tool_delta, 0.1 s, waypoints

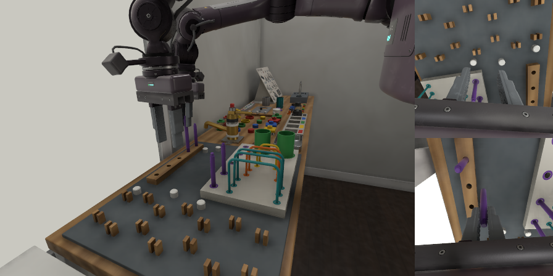R -78 173 646, -6 99 -12, 92 0 -40, 11. L -83 137 399, 0 100 0, -75 0 66, 40. Base. Camera 327, -2 33 94, 100 5 0

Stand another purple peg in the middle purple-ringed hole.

R511639510497500477489 L499500499500499500500 B500500500
